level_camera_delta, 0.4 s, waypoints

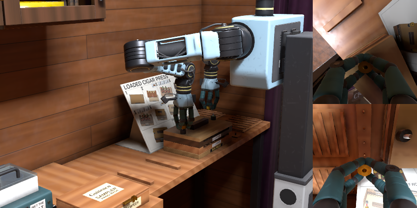R 239 504 1899, -1 100 1, -60 0 -80, 0, tips 19 -6 130, 19 7 130, -19 9 130, -19 -10 130. L 101 505 1606, 0 100 0, -32 0 95, 0, tips 20 3 129, 19 -6 129, -19 -7 130, -19 9 130. Base. Camera 617, 0 25 97, 100 1 0

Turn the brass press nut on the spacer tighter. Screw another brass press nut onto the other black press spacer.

R503478419500500499500t499507497i500487494m500488495r500514493 L500498500500615500500t499494497i500512494m500514492r500485493 B500500500
